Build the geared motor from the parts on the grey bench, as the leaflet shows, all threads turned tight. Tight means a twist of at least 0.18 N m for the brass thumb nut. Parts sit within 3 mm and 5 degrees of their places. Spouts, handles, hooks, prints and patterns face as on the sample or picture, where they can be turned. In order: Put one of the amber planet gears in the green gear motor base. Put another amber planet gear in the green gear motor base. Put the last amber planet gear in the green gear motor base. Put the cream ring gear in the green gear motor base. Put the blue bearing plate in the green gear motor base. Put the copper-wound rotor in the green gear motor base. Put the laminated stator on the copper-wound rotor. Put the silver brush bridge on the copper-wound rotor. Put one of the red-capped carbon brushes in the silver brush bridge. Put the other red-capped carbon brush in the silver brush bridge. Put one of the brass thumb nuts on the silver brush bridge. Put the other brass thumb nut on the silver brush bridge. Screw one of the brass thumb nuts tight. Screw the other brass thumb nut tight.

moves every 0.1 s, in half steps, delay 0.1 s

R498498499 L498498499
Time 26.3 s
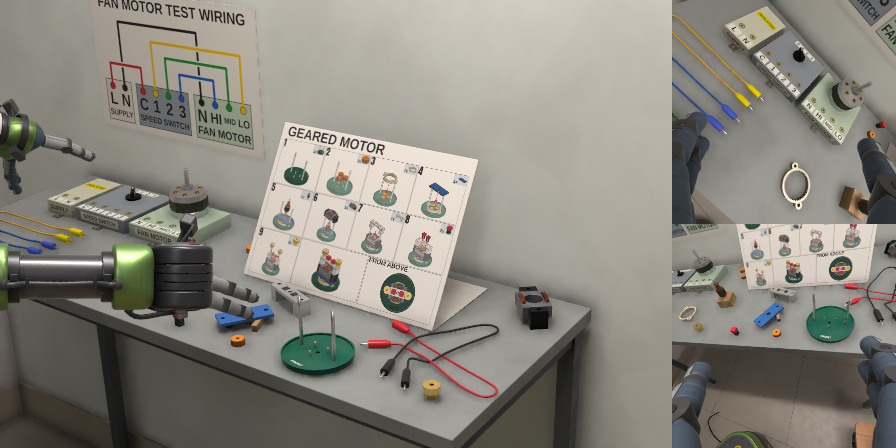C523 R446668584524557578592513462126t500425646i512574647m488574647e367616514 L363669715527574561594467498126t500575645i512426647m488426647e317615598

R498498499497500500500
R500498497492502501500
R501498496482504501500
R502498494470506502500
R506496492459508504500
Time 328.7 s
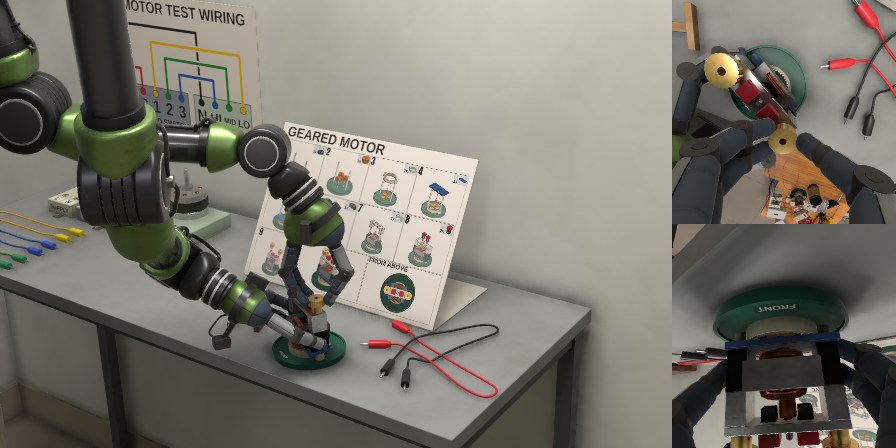C523 R479704621573559534458501591083t500449645i512549646m488549646e431616553 L485686614500600500595500469017t500518645i512484646m488484647e384614626

Li500508498
L498498499500506500500
L498498499500528500500
L498498499500556500500
L498498496498592499500
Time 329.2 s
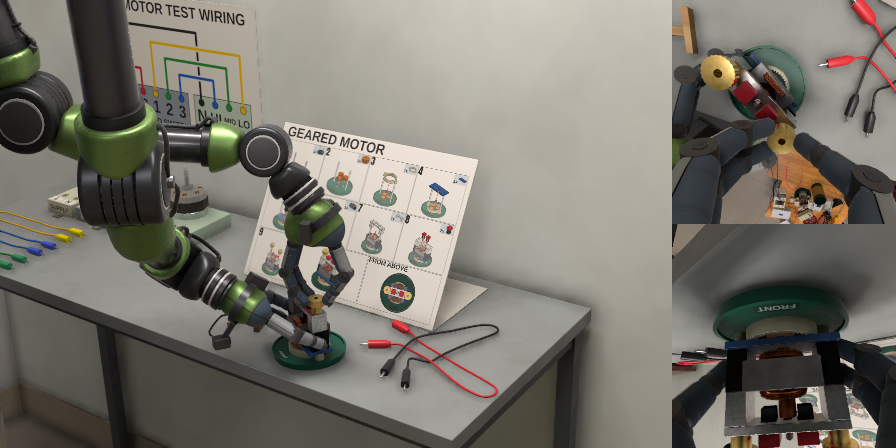C523 R479704621573559534458501591083t500449645i512549646m488550646e431616553 L485686614499600500593501462016t500517645i512484647m488484647e384614626

L498498496500620497500
L498498496497640498500
L496498495497652498500
L495498496497656498500
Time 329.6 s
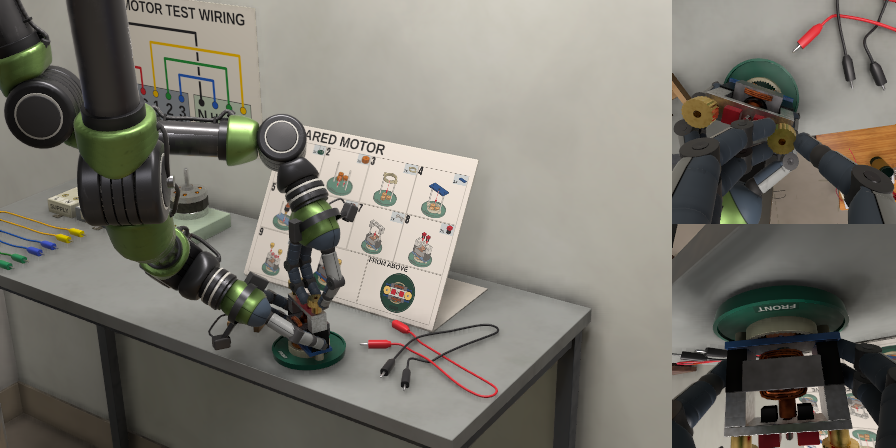C523 R479704621573559533458501591083t500449645i512549646m488550646e431616553 L485686613499600501555501416016t500517645i512484647m488484646e390613627

L495496496497658498500
L496496499497658498500
L496498499497658500500
L494498501499658502500
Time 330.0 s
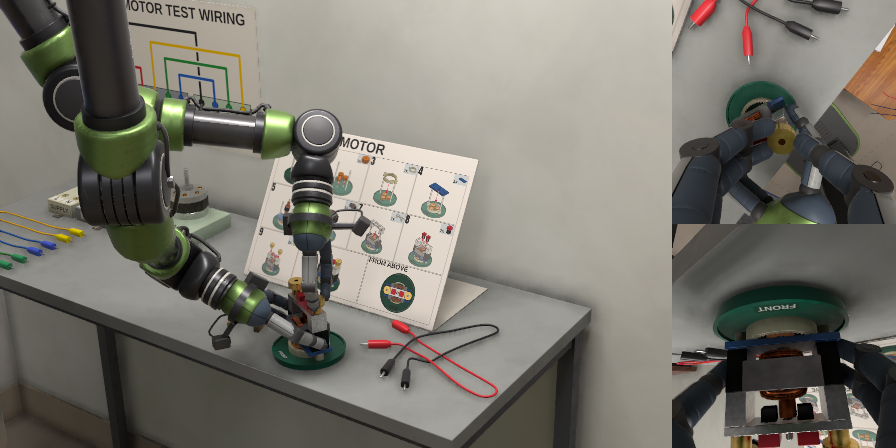C523 R479704621573559533458501591083t500449645i512549646m488550646e431616553 L485686613501600501474501403016t500517645i512484647m488484646e404608628

L494498501499658502500
L494496501499658502500
L493496502499658502500
L495498504502658501500
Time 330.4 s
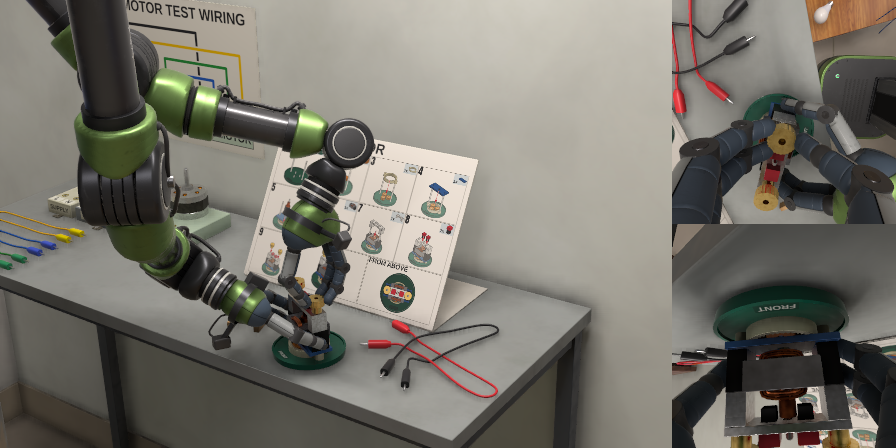C523 R479704621573559534458501591083t500449645i512549646m488550646e431616553 L484686614501600500411501454016t500517645i512484647m488484646e418600626

L495498504502658501500
L498498503502658501500
L498498503502658501500
L498498503502658501500
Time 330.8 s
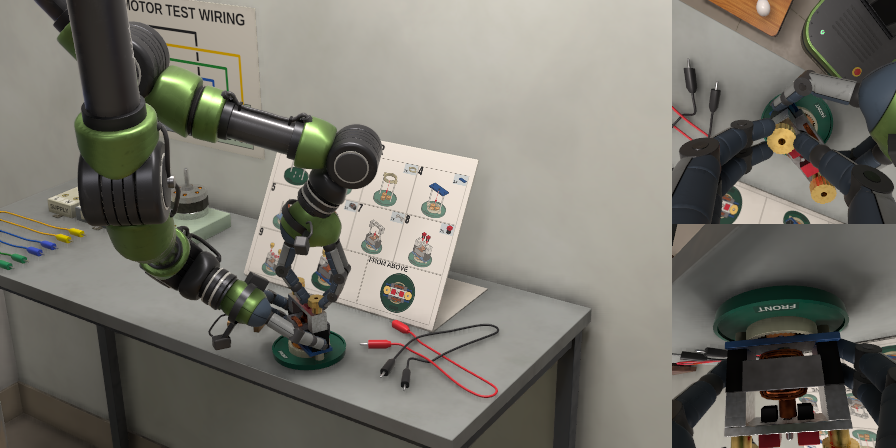C523 R479704621573559534458501591083t500449645i512549646m488550646e431616553 L484686614501600499407501536016t500517645i512484647m488484646e422596620

L499498504503658500500
L500500503503658500500
L500500503503660500500
L500498503501660498500
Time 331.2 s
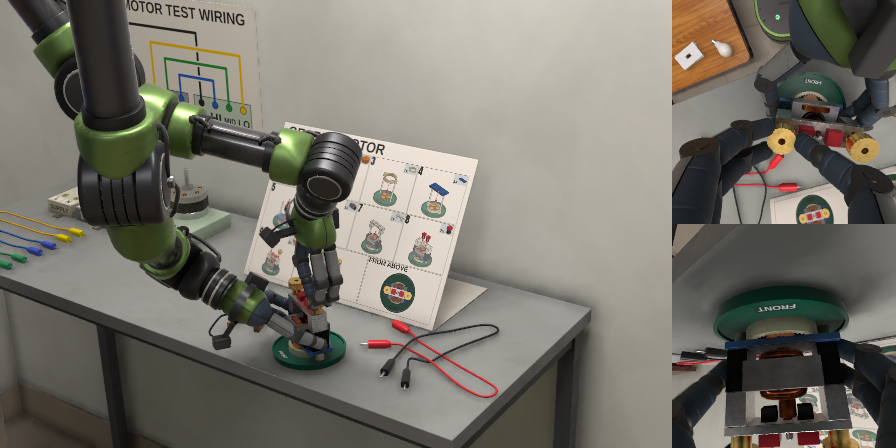C523 R479704621573559534458501591083t500449645i512549646m488550646e431616553 L485686614501600499454501589016t500517645i512484647m488484646e413602617

L502498501501660498500
L502498501502658497500
L501500498501658496500
L500500497501656496500
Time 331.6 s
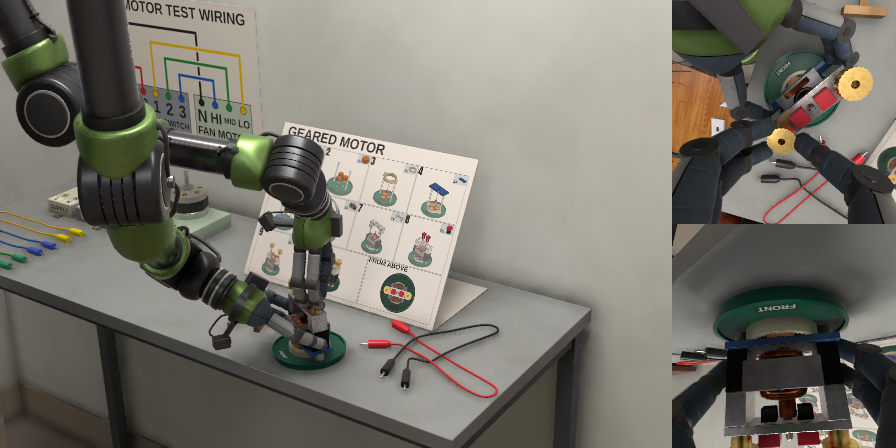C523 R479704621573559534458501591083t500449645i512549646m488550646e431616553 L485686614499600499546501589016t500517645i512484647m488484646e398610619

L500498497501650496500
L500498497499630494500
L497498498499604494500
L498498499498568496500
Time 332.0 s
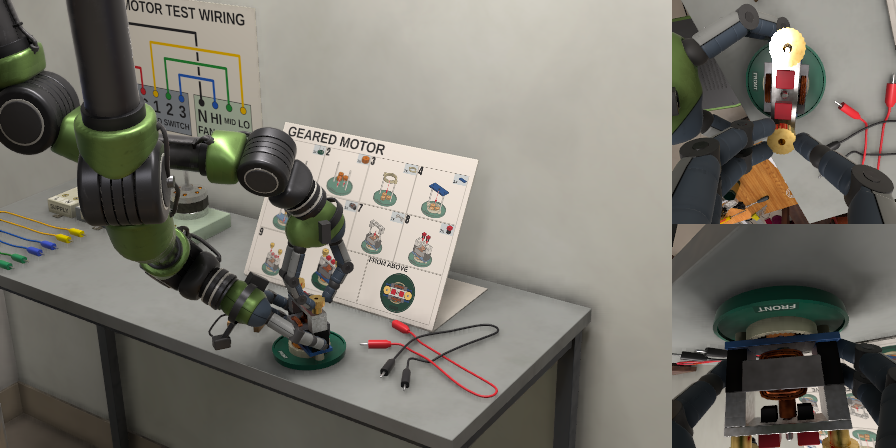C523 R479704621573559534458501591083t500449645i512549646m488550646e431616553 L485686614499600500595501532016t500517645i512484647m488484646e387614623

hold
hold
hold
hold
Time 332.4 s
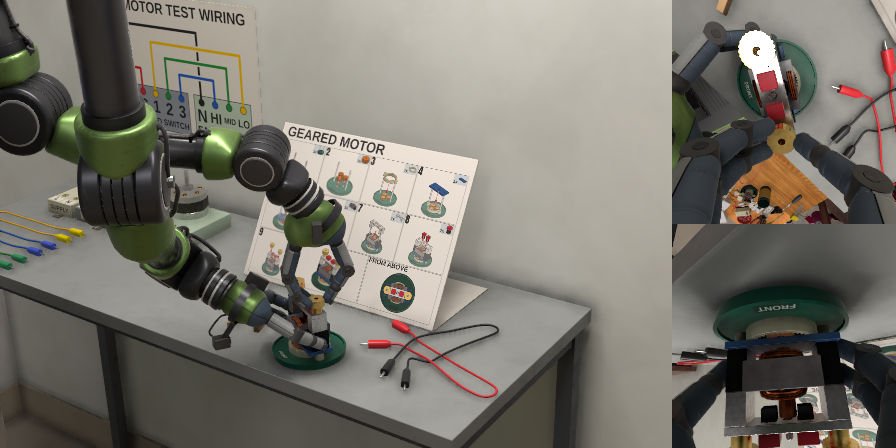C523 R479704621573559534458501591083t500449645i512549646m488550646e431616553 L485686614500600500599500511016t500517645i512484647m488484646e384614624

hold
Lt500493497i500507497m500506498
Lt500498499i500502499m500502499
Lt500501500i500499500m500499500
Lt500502500i500498500m500498500
Lt500503500i500497500m500497500
Lt500504500i500496500m500496500
hold
Li500497500
L497498498501496498500t500501500
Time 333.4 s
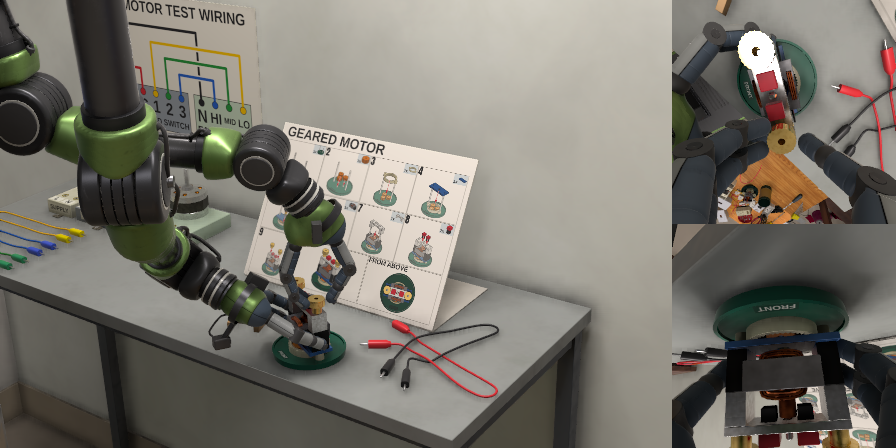C523 R479704621573559534458501591083t500449645i512549646m488550646e431616553 L485686614500600500599500510024t500521645i512480647m488480647e384614624

L498498499500478500500t500501500m500499500
L498496499500452500500
L499494502502416501500
L499496502502384501500
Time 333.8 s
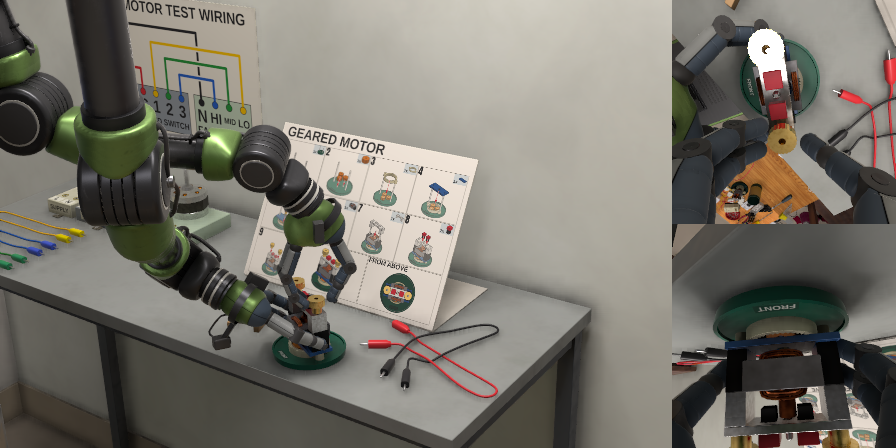C523 R479704621573559534458501591083t500449645i512549646m488550646e431616553 L485686614500600499597501524028t500523645i512478647m488478647e384614624

L499496504502362501500
L500496503503350500500
L500496503504344498500
L499496502503342500500
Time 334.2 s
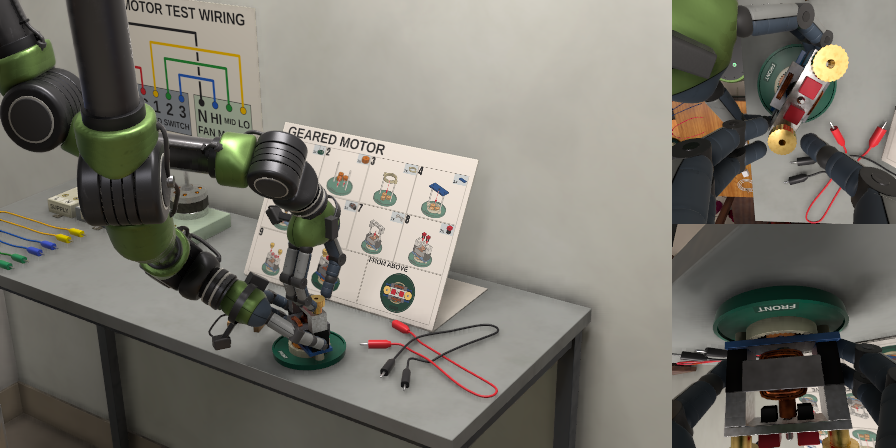C523 R479704621573559534458501591083t500449645i512549646m488550646e431616553 L485686614499600499566502575028t500523645i512478647m488478647e391612621

L496496502503342500500
L494496501502342501500
L494496501503342502500
L494496501502342504500
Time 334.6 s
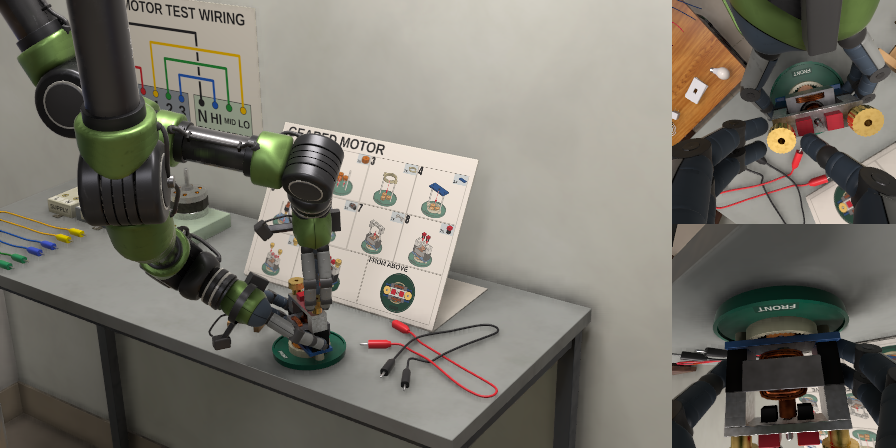C523 R479704621573559534458501591083t500449645i512549646m488550646e431616553 L485686614501600499479502598028t500523645i512478647m488478647e405606617

L494496498502342504500
L494496498502342504500
L494494498500342503500
L496494499500342503500
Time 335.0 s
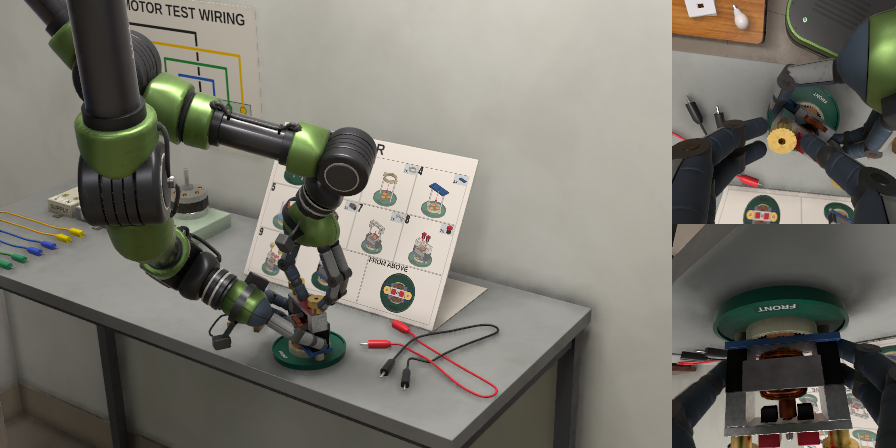C523 R479704621573559534458501591083t500449645i512549646m488550646e431616553 L484686614501600500413501549028t500523645i512478647m488478647e419598618

L496496499500342503500
L497496498499342504500
L497498498498342503500
L498498496498342503500
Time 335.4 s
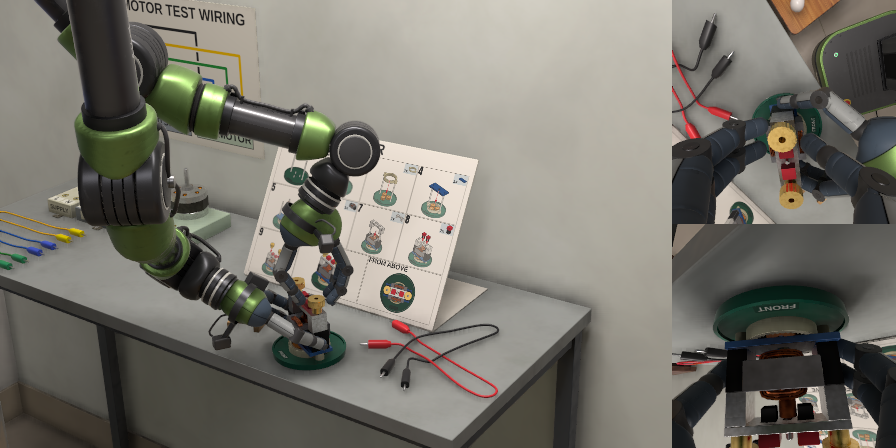C523 R479704621573559534458501591083t500449645i512549646m488550646e431616553 L484686614501600501402501479028t500523645i512478647m488478647e421597623

L498498496497342500500
L498496496497342500500
L498496496497342500500
L498496496497342500500
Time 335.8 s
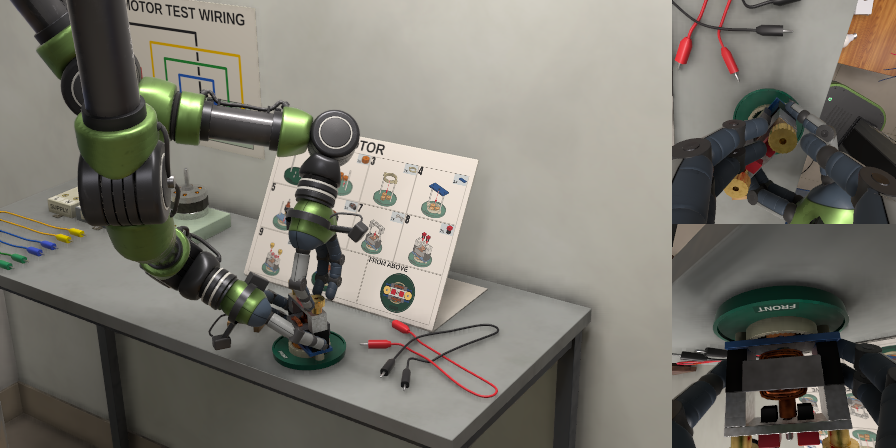C523 R479704621573559534458501591083t500449645i512549646m488550646e431616553 L485686613501600501460501408028t500523645i512478647m488478647e411604627

L500498497497342500500
L500498500497342500500
L500500500498344499500
L500500500498348499500
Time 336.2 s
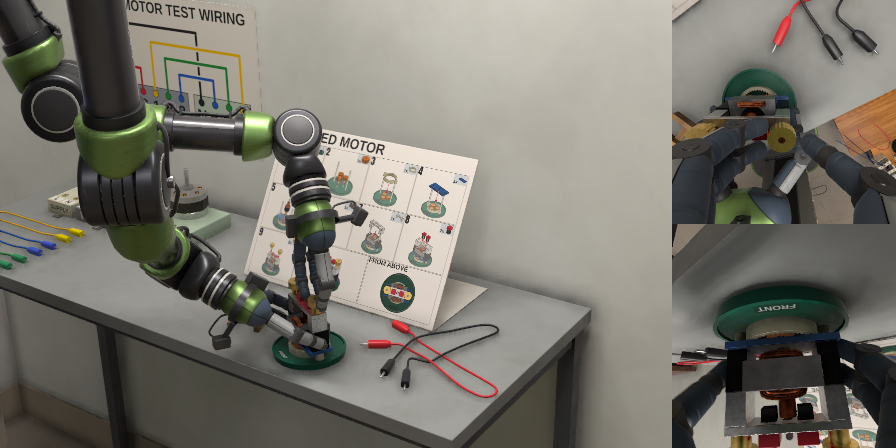C523 R479704621573559534458501591083t500449645i512549646m488550646e431616553 L485686613499600501541501409028t500523645i512478647m488478647e395611628

L500502500500366497500
L498502499500390497500
L498502499500424497500
L500500497
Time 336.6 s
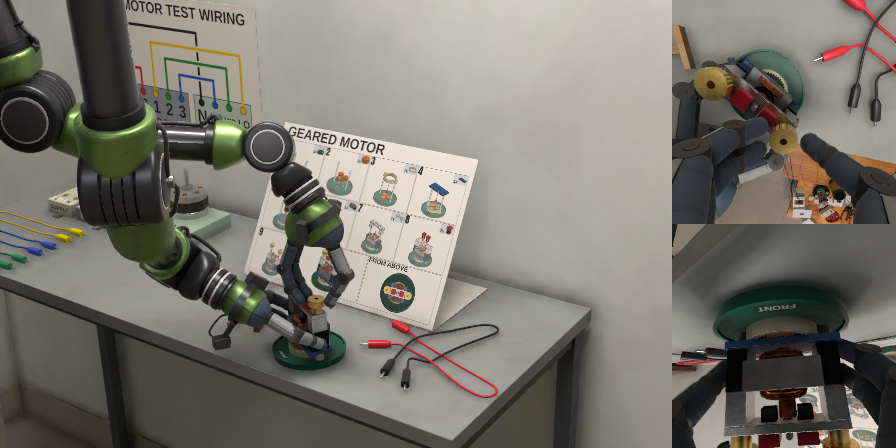C523 R479704621573559534458501591083t500449645i512549646m488550646e431616553 L485686614499600500590501457028t500523645i512478647m488478647e385614626

hold
hold
hold
hold
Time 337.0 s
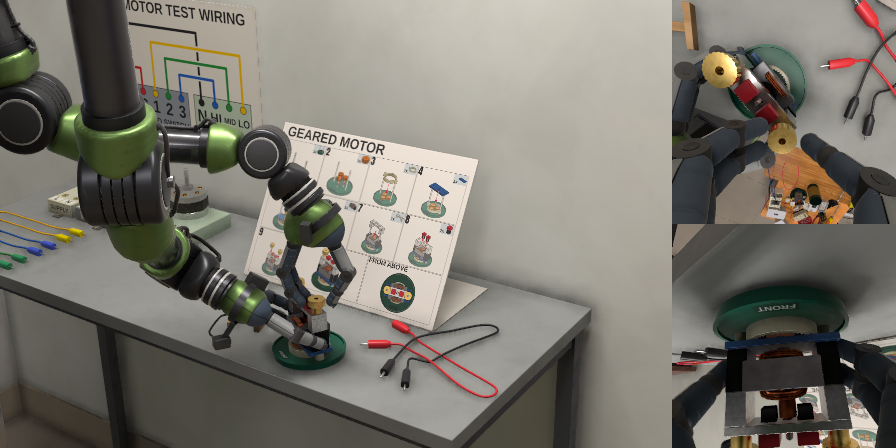C523 R479704621573559534458501591083t500449645i512549646m488550646e431616553 L485686614500600500595500469028t500523645i512478647m488478647e384614626

Lt500498500i500503500m500503500
Lt500495500i500505500m500505500
Li500505500m500505500
Lt500495500i500505500m500505500
Lt500495500i500505500m500505500
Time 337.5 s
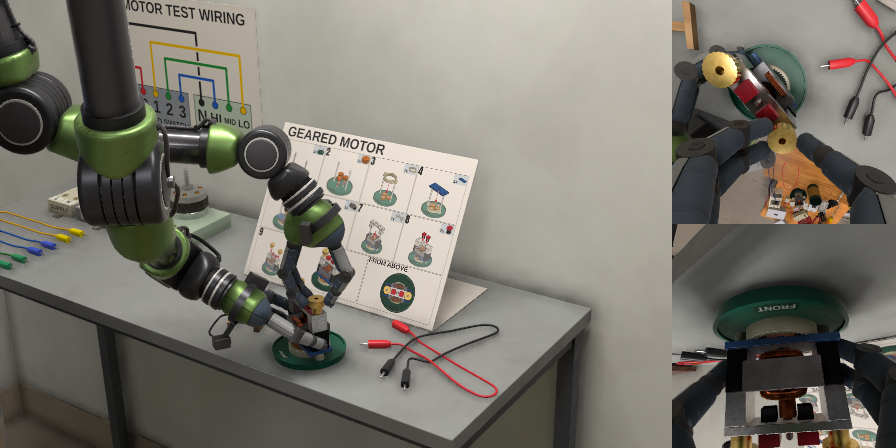C523 R479704621573559534458501591083t500449645i512549646m488550646e431616553 L485686614500600500595500469019t500519645i512482647m488482647e384614626

Lt500501500i500502500m500503500
Lt500497499i500503499m500503499
Lt500492496i500506497m500506497
Lt500488495i500508496m500508496
L500498500t500489496
Lm500508497
L498496499500518500500i500508498
L498496499500542500500
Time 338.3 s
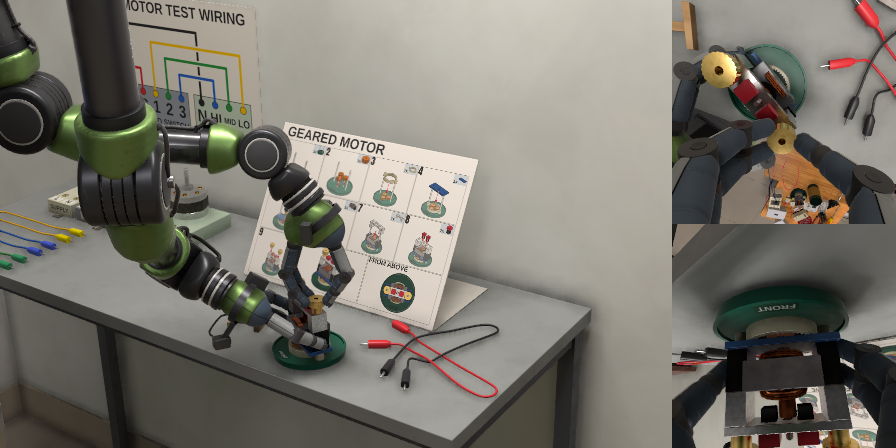C523 R479704621573559534458501591083t500449645i512549646m488550646e431616553 L485686614500600500595500469016t500517645i512484646m488484646e384614626

L498496499500578500500
L500496497500610497500
L498496496500636497500
L498496496497650498500
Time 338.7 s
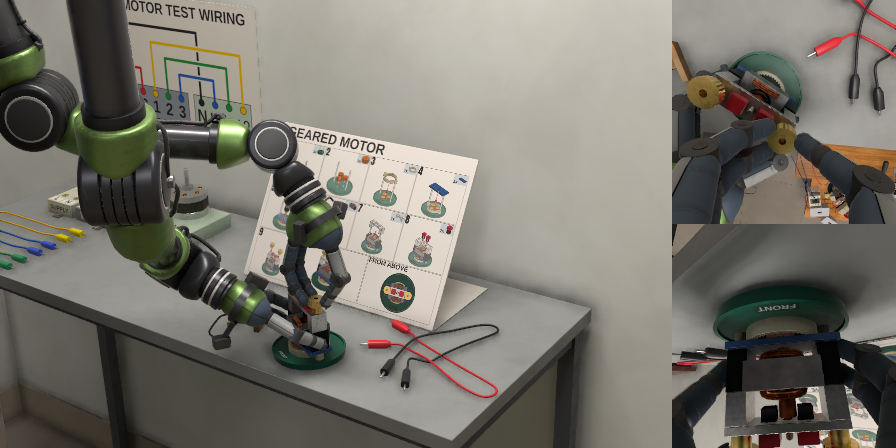C523 R479704622573559534458501591083t500449645i512549646m488550646e431616553 L485686614499600501575501434016t500517645i512484646m488484646e387614626

L498496496497656498500
L495496496496658499500
L495496496496658499500
L494496498497660500500
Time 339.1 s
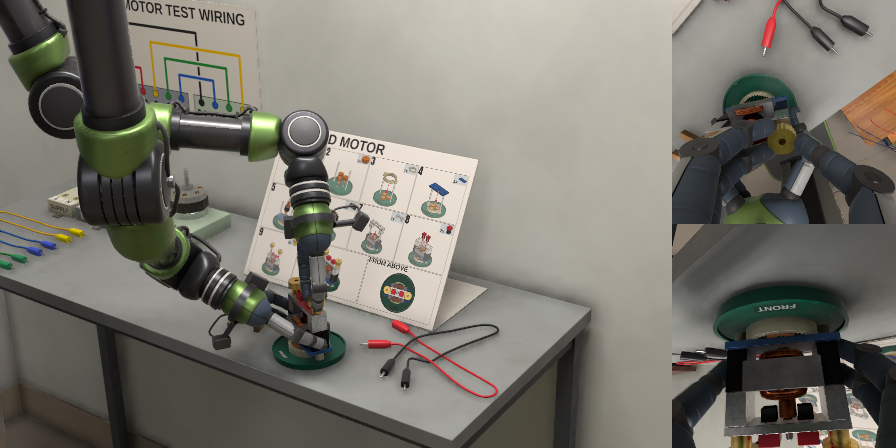C523 R479704622573559534458501591083t500449645i512549646m488550646e431616553 L485687614500600501504501400016t500517645i512484647m488484646e398610628

L494496498499660502500
L494496498499660502500
L494496501500658503500
L494496501500658503500
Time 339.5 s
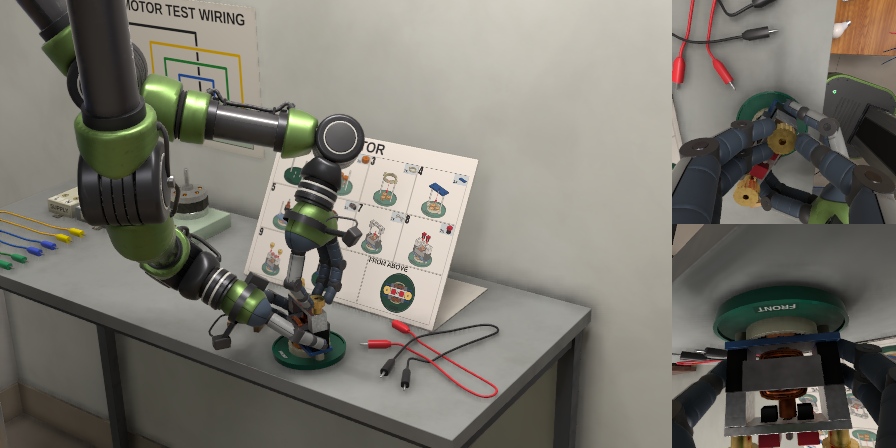C523 R479704621573559534458501591083t500449645i512549646m488550646e431616553 L484687614502600500428502431016t500517645i512484647m488484646e413602627

L493496502500658503500
L493496502502660501500
L495496504502660501500
L495496504503660502500
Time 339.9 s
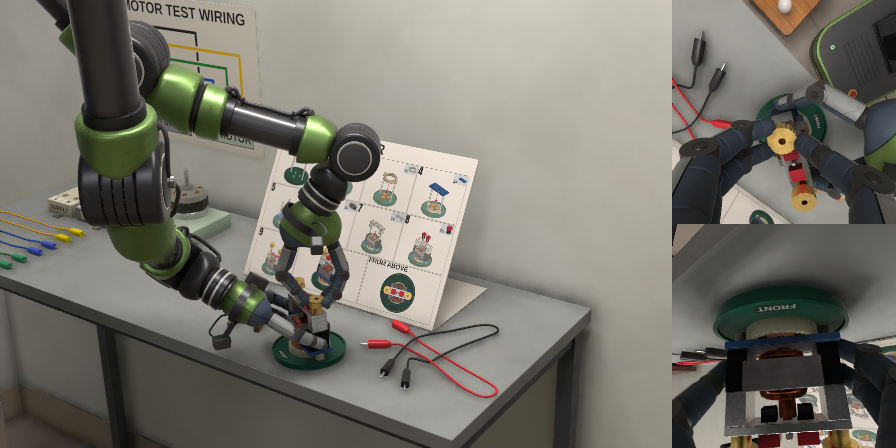C523 R479704621573559534458501591083t500449645i512549646m488550646e431616553 L484687614502600499400502507016t500517645i512484647m488484646e422596622

L498496503504658501500
L498498503504658501500
L498498503503658500500
L500498503503660500500
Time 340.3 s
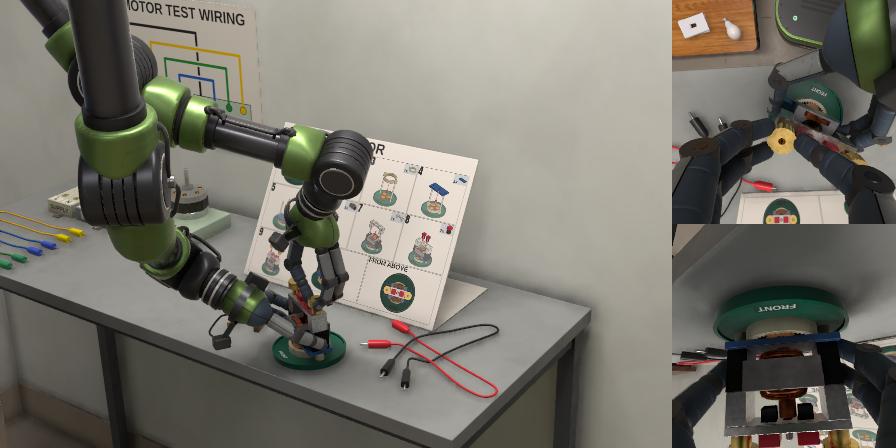C523 R479704621573559534458501591083t500449645i512549646m488550646e431616553 L485687614500600498438502579016t500517645i512484647m488484646e417599617

L500498503504660498500
L500498503502660497500
L499498502502660497500
L500496500502658497500
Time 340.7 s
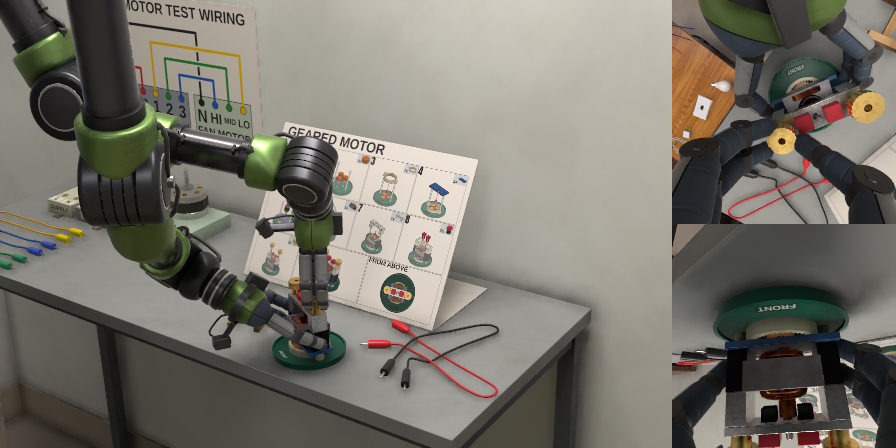C523 R479704621573559534458501591083t500449645i512549646m488550646e431616553 L485687614499600498518502598016t500517645i512484647m488484646e403607617

L500498500502656497500
L498498499501654496500
L498496499501640496500i500509497m500507498
L498496499499618494500
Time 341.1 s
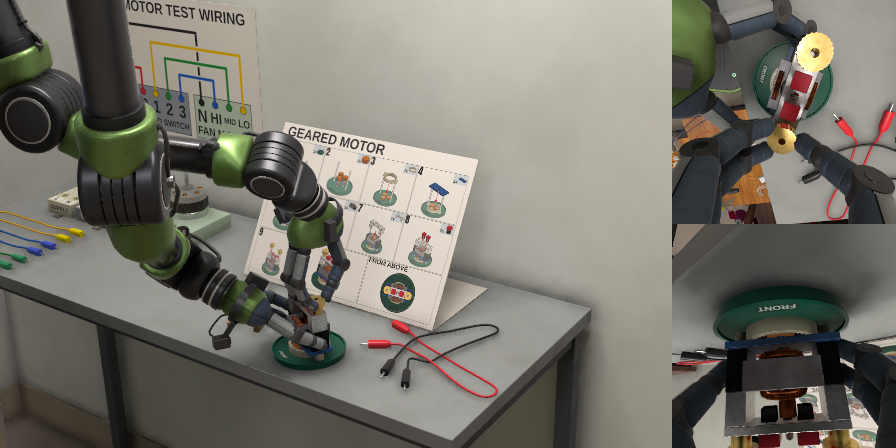C523 R479704621573559534458501591083t500449645i512549646m488550646e431616553 L485687614498600499585502553016t500517645i512484647m488484646e390613621

L498496499499582494500
L498498499498548496500
L498498499500522497500
hold
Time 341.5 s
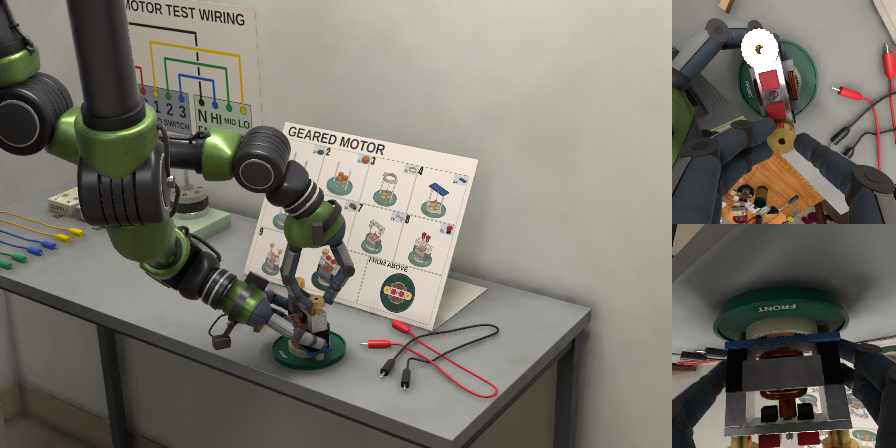C523 R479704621573559534458501591083t500449645i512549646m488550646e431616553 L485686614500600500599500512016t500517645i512484647m488484646e384614624

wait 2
Lt500491497
Lt500496499i500504499m500504499
Lt500501500i500499500m500499500
Lt500502500i500498500m500498500
Lt500503500i500497500m500497500
L497498500t500503500i500496500m500496500
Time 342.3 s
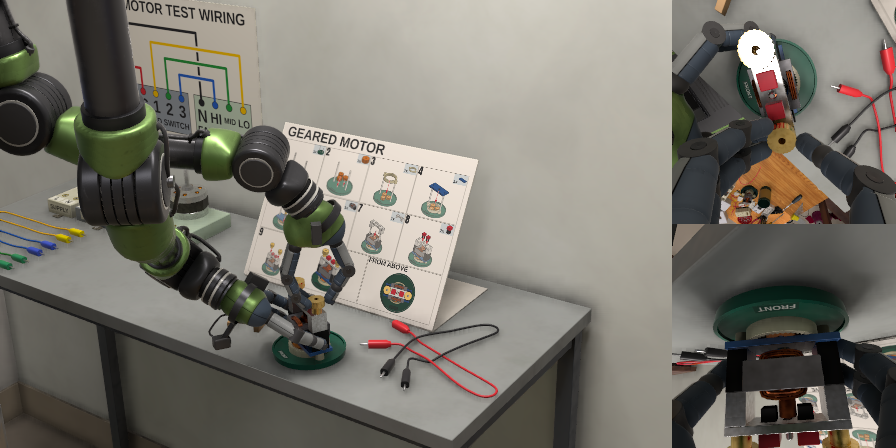C523 R479704621573559534458501591083t500449645i512549646m488550646e431616553 L485686614500600500599500510021t500519645i512482647m488482647e384614624

hold
Li500497500m500497500
Lt500501500
L498496499500486500500t500501500
L500494500500462500500t500501500
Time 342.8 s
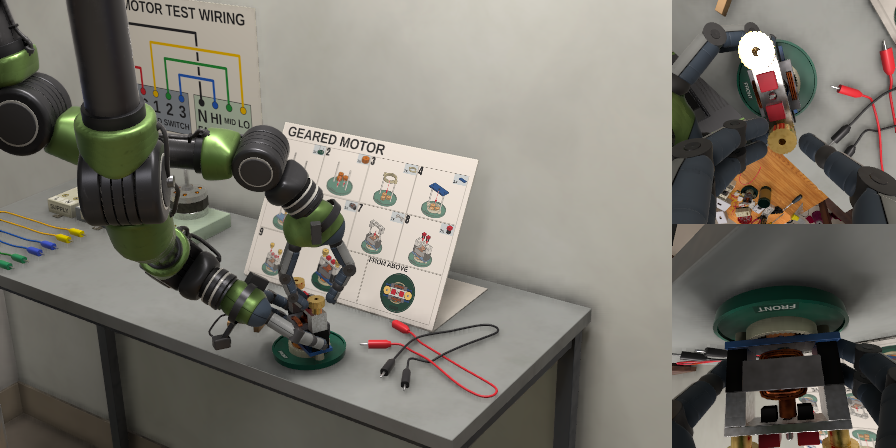C523 R479704621573559534458501591083t500449645i512549646m488550646e431616553 L485686614500600500599500510026t500522645i512478647m488478647e384614624

L500494500500428500500
L499496502500394503500
L499496502502370501500
L500496503503354500500
